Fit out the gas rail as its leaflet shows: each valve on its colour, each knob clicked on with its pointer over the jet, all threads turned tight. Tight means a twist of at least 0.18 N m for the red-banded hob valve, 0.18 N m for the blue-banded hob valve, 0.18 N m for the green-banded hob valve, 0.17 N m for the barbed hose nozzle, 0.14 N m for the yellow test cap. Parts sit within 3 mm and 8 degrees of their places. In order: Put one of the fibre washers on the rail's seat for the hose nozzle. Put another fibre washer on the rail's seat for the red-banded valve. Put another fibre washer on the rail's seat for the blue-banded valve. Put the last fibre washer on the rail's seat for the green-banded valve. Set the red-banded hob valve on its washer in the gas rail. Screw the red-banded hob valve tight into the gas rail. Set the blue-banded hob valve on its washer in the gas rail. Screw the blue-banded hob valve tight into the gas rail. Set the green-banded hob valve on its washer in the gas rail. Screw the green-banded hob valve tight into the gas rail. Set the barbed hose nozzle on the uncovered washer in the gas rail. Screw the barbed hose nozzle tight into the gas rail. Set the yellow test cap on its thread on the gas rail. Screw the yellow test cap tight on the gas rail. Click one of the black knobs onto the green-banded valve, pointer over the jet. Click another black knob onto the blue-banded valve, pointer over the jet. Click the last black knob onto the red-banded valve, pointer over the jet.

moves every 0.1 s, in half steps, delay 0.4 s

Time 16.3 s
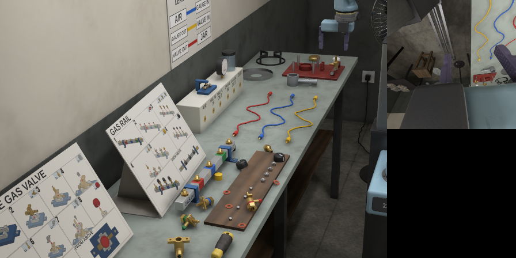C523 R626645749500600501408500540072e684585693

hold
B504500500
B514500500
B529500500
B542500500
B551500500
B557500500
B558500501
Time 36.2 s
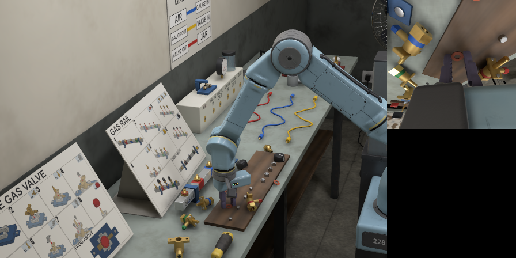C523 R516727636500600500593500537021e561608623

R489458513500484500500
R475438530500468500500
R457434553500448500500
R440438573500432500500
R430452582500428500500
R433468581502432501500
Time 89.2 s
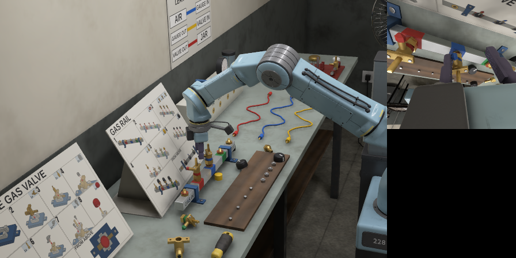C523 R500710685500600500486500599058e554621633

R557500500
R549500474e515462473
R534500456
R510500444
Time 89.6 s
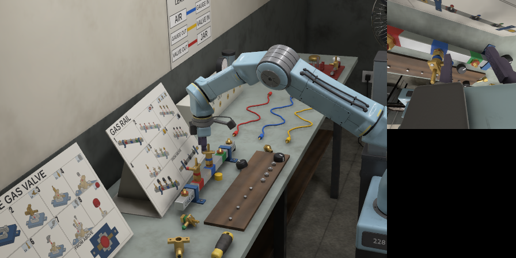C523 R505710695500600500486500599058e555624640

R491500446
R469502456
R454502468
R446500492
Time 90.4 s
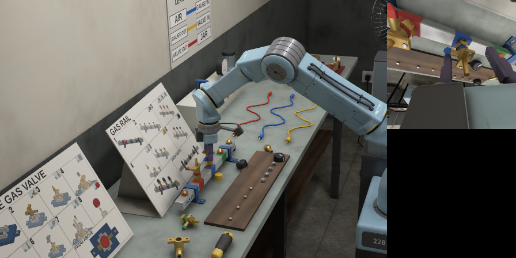C523 R505710681500600501486499599058e556618631

R524502553
R543500536
R552500513
R553500488
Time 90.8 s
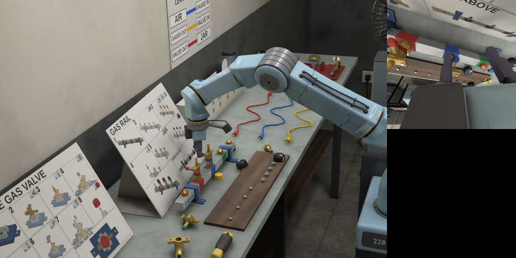C523 R500710689500600500486500599058e553624636

R547502467
R527500450
R507500443
R479500449
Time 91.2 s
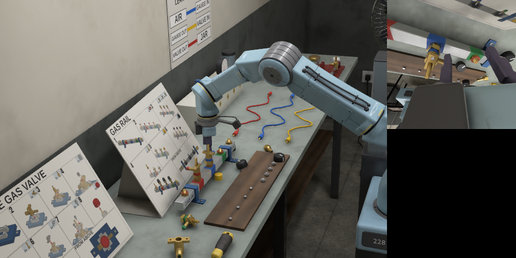C523 R509710695499600500486500599058e556621640

R461500459
R449500481
R446502503
R454500516
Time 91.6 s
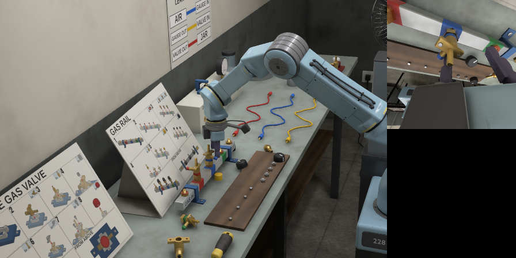C523 R513710685499600501486499599058e559614634

R472500520
R489500515
hold
hold
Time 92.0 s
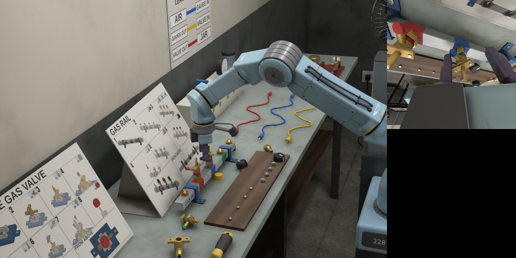C523 R502710682500600500486500599058e555618632

R500500500
hold
R501494498
R504484495500500500495
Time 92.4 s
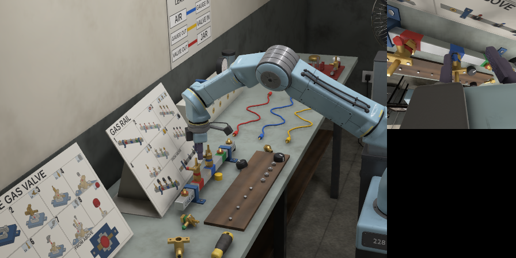C523 R500710684500600500486500599058e554622634

R518458485500506500500
R531442477500512500500e524450466
R534476482500510500500
R525528494500508500500
R513542504
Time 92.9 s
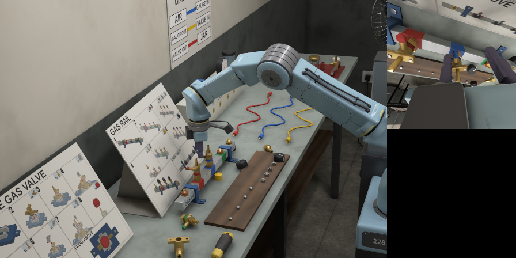C523 R501708683500600500487500599054e554621633

R506524506
R503508505
hold
R500502500500500500460
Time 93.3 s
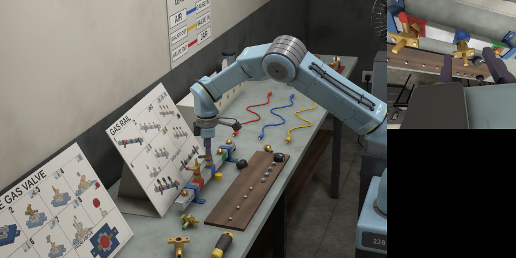C523 R507706680499600500494500600053e557614629

R500500500500500500460
R500500500500500500460
R500500500500500500460
hold
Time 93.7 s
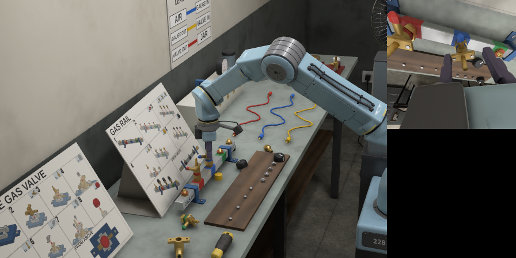C523 R507708681499600500494500600050e557616630

hold
hold
hold
R497500501500510500500
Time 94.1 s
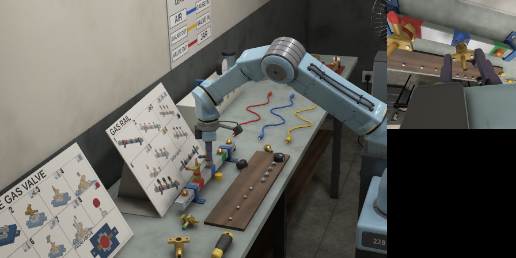C523 R507708681499600500494500600039e557616630

R495500503500520500500
R493500502500530500500
R493500502500540500500
R491500503500544500500
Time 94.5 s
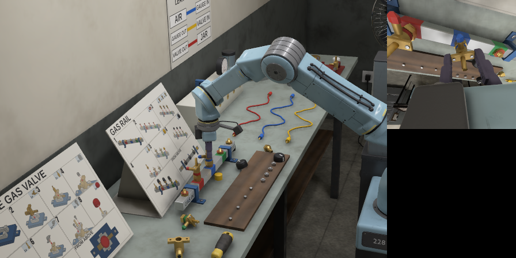C523 R507708681499600500495500600039e557616630

R492500504500542500500
R492500504500536500500
R495500503500526500500
R497500503500514500500
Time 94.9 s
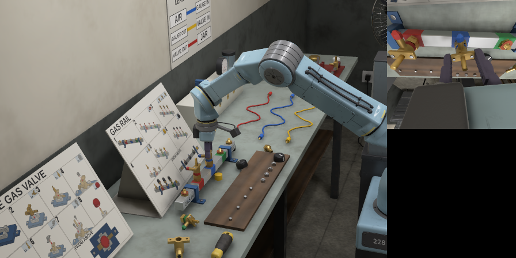C523 R506708681500600501520499598039e555617628

hold
hold
R500500500500500500500
hold
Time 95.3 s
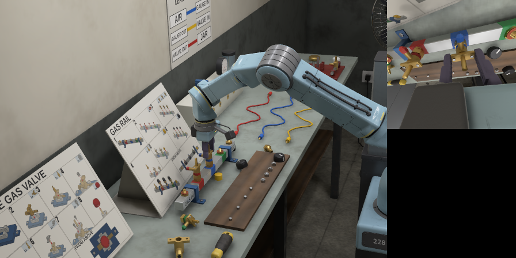C523 R505708682500600501541499591039e553620626

hold
hold
R500500500500500500511
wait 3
R500498500
R498492499500502500500
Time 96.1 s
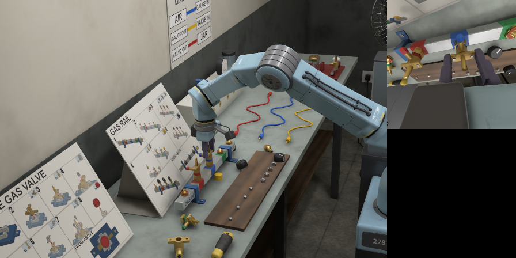C523 R505708682500600501541499591042e553620626

R504482493500498500500
R522466480502482501500
R544452464504462501478
R562450443505442504500
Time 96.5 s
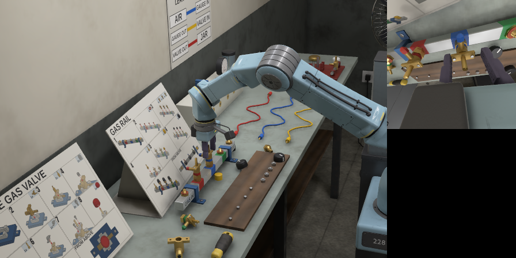C523 R505707682500600501542499591050e553619626

R563460424506426502472
R559470412508418501500
R546482406508414501500
R533494408511416499500
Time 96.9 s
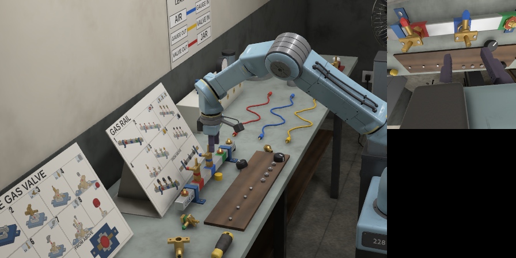C523 R511700676498600503523498597047e559611622

R525502407511416499500
R515510406511418498500
R508516408511416498500
R498522406514414496500
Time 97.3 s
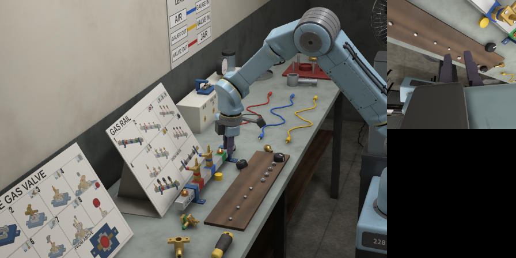C523 R523694657494600506462492592022e575594615

R490526410515416494500
R478532410515418494500
R465538415515416494500
R447544425515418492500
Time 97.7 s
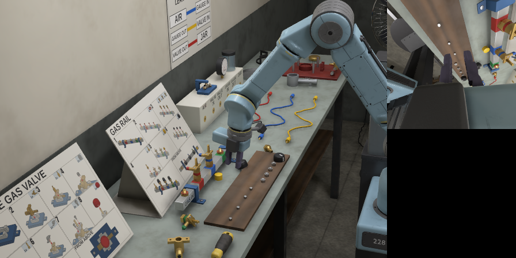C523 R525697636490599510415487550022e583588608

R429548440517420493500
R413548464517424493500
R413540490513438494500
R432532509508458494500e451546509
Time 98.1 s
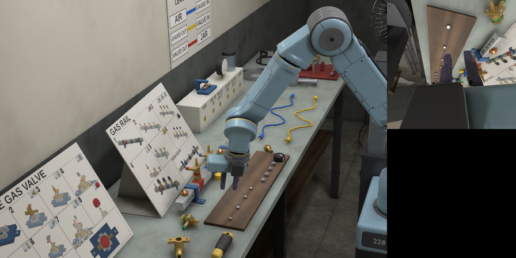C523 R520704618487598514401489488022e579590601

R457526515505476497500e468534508
R480518510
R494512506
hold
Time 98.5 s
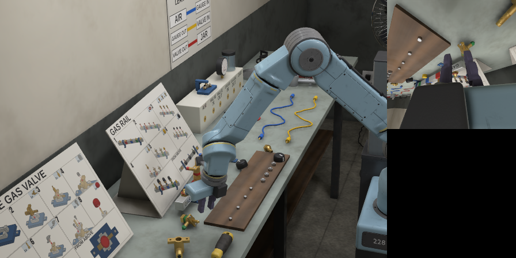C523 R502714611484597518420498440022e566602599

hold
R499500502500500500500
hold
hold
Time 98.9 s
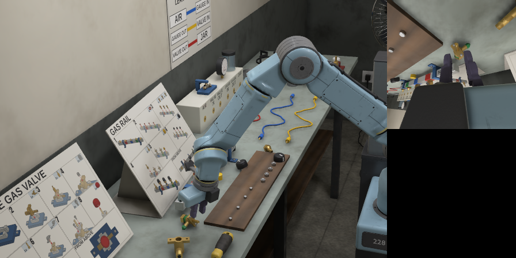C523 R498717613484597518424499435022e561607600

R499510502502500501500
R497522503504500501500
R491532501504500501500
R487532500
R492522499
R496512501500500500478
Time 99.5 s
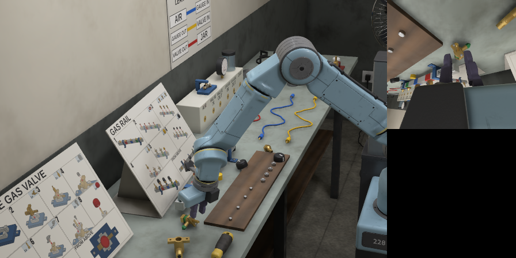C523 R498718613483597519424500435022e561607600

R496504499
hold
hold
hold
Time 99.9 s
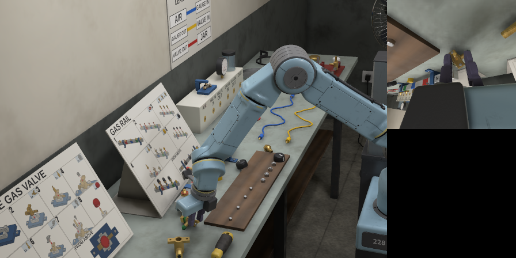C523 R496724614483596520424500435022e557612598

hold
hold
hold
R500492500
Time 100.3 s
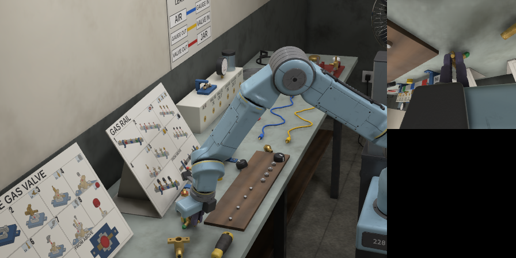C523 R496725613483596520424500435007e557613598

R500480500499502502500
R501450504494508506500
R502422513488514511500
R509406537478524514500
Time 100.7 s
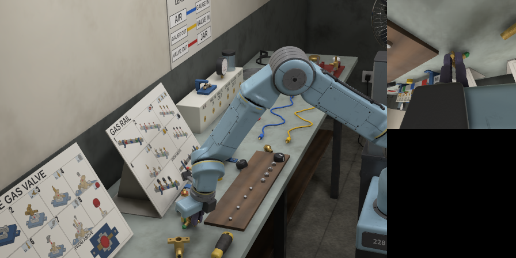C523 R496725613483596520424500435007e557612598

R514406559471532518500
R516418577468534519500e563446589
R517434582466534518500e557462589
R515450581465534516500e553474594
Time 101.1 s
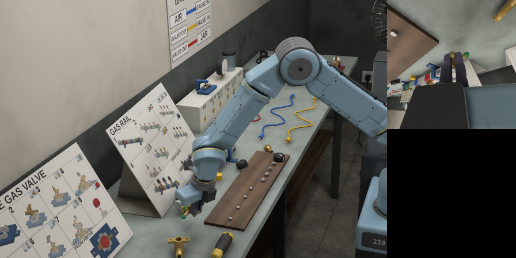C523 R496715615480596517421494439007e562606602

R517462580466532512500e549486592
R516466579466532512500
R516470579465532511500
R518474584463532511500
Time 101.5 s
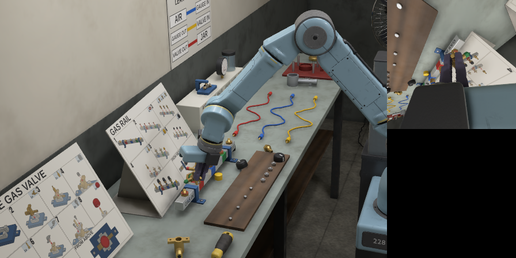C523 R499697629469595501411471464007e575594620

R519478587461532510500
R522480598453534507500
R526482612446538505500
R526490618444536504500
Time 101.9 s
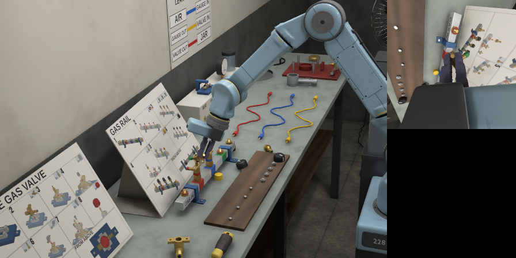C523 R503689647459590486409458496007e586592640

R526496618444534502500
R526504616445530500500
R527516615448528499500e503566566
R525534608452524499500e480570552
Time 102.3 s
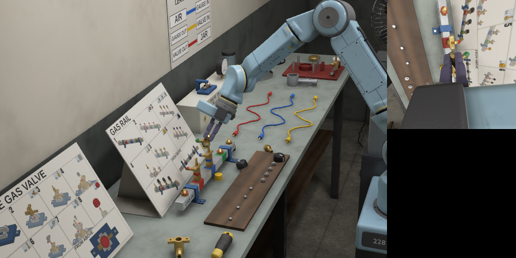C523 R507685668448580469416458534007e596597660

R519546593457518496500e469578547
R513554561467512497500e477572543
R505552529480508497500e487554532
R501536509490504499500e490530516
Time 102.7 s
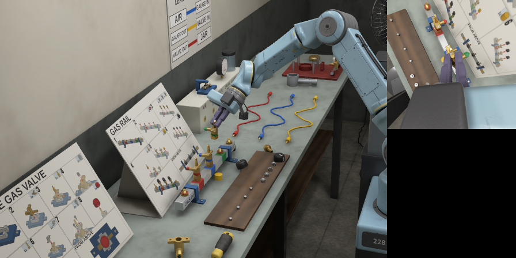C523 R513686693438562452428479566007e601610677

R501520503e491512503
hold
hold
R500500500
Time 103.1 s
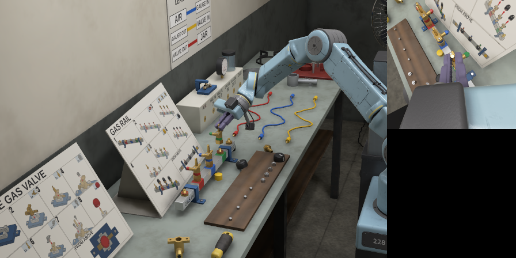C523 R516696707434551445435498576007e596625686

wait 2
R501502498
R501504496
R503504499
hold
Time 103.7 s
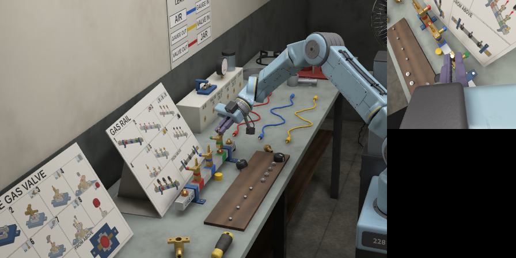C523 R516699708434550444435500576007e595626687

R500500500
hold
hold
hold
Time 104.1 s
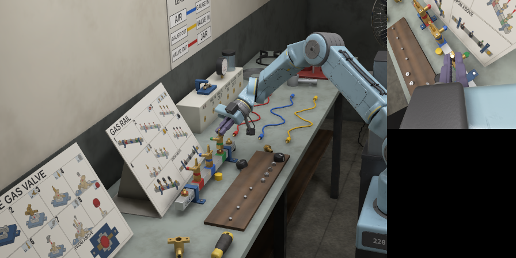C523 R517700707434550444435500576007e595626687

R500502500
R500504500
R500506500
R500508500
R500508500
R500508500
R500506500
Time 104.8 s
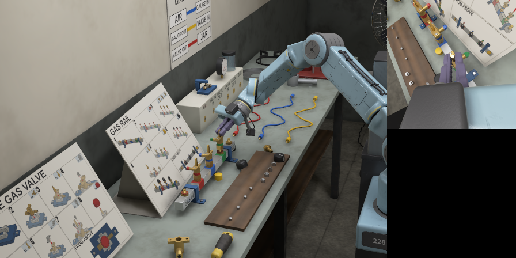C523 R517701707434550444435500576007e595627687

hold
R500500500
hold
hold
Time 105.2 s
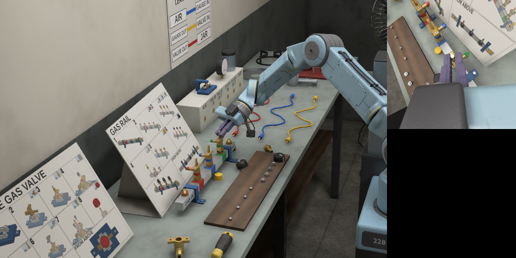C523 R517702707434550444436500576007e595627687

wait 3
R500500500500500500517
hold
hold
R500500500
R500500500502500501534
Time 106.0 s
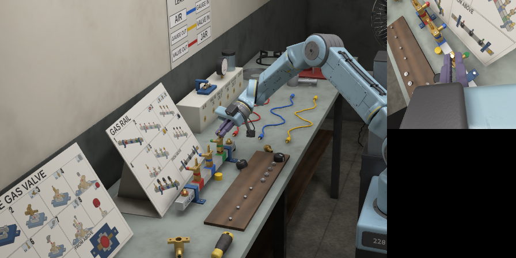C523 R517702707434550444436500576007e595627687

R506498500
R513490500502502494500
R518470502508510469500
R516456503517518443500
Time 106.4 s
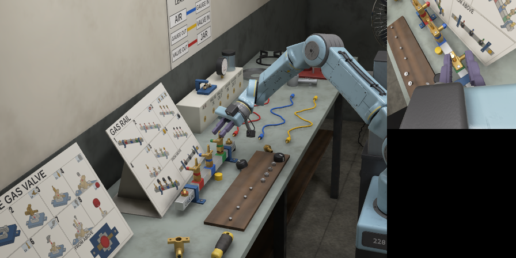C523 R517702707434550444435500576026e595627687

R490464499525524432500
R463486498527530431500
R451512496531534432500
R453532497536536432500
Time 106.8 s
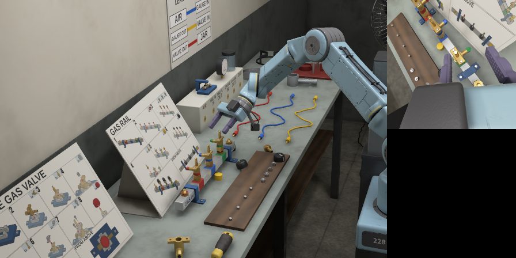C523 R520697708440562450440506580058e594622684

R461550497538534439500
R475560500533528452500
R491556501525520468500
R497536501513510485500
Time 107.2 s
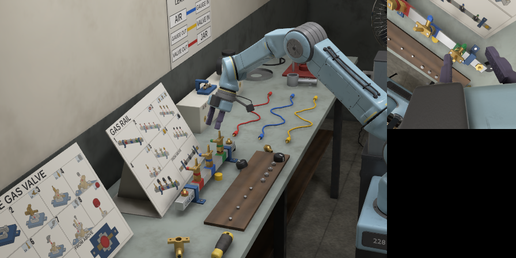C523 R513696708472593477465513593058e577614664

R498518506
R502508520
R507504534
R519500542
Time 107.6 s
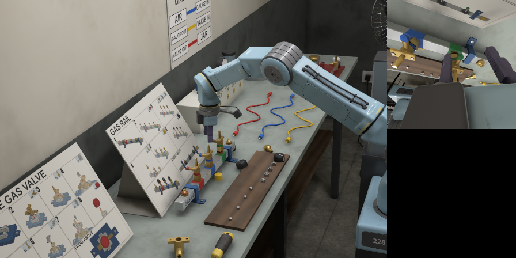C523 R509707708500600500485500599058e559625651

R537500542
R549500529
R553500505
R553500482
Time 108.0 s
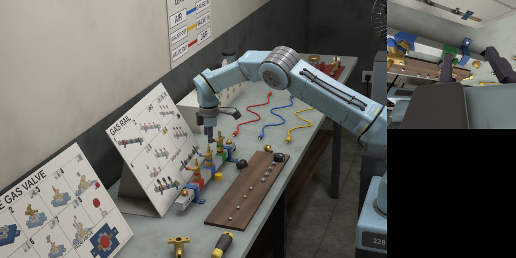C523 R510709713500600501485499599058e558628653

R541500461
R518500447
R495500446
R474500451
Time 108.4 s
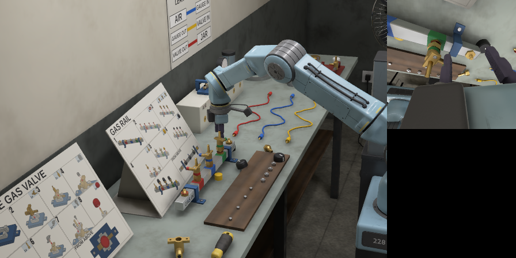C523 R520709717500600501486499599058e562625656

R458502467
R445500488
R444500509
R454500531
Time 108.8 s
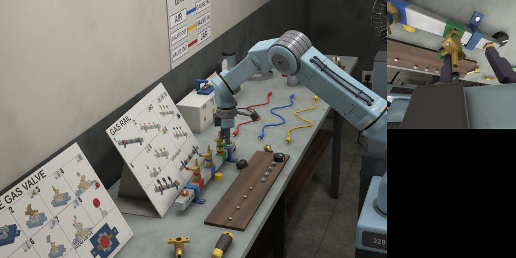C523 R522709706500600501485499599058e564616649

R475502549
R498502556
R520502553
R539500541
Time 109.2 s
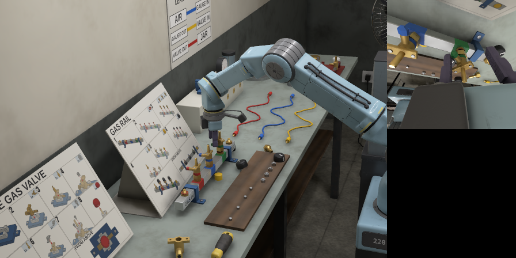C523 R511709705500600501485499599058e560621648

R551500519e515478505
R556500496
R547500474
R532500456
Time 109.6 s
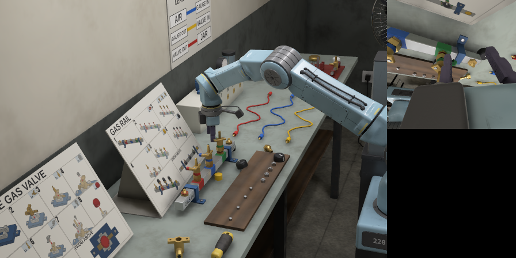C523 R512709716500600500485500599058e560629655

R512500447
R487500445
R466500457
R450502473
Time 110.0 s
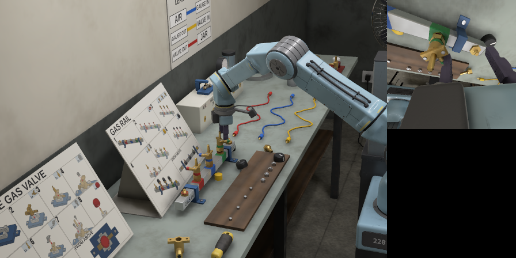C523 R523709714500600501486499599058e563621654

R446502497
R447500518
R461500540
R484500554
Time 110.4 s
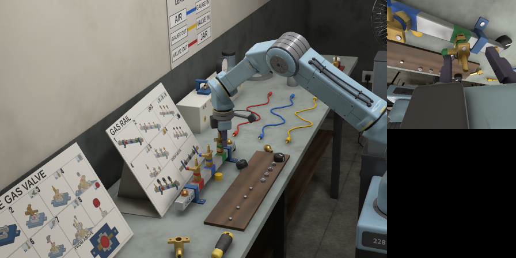C523 R519709704500600501486499599058e563617647

R504500556
R528500549
R544502532
R555500512
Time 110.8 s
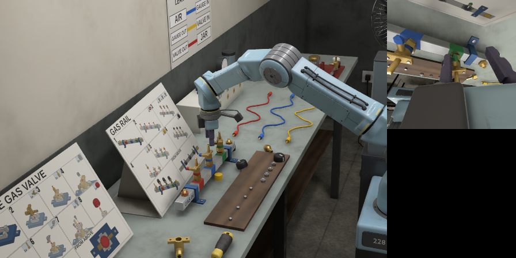C523 R510710709500600501485499599058e558625650

R553500488
R543500466
R525500449
R502500444
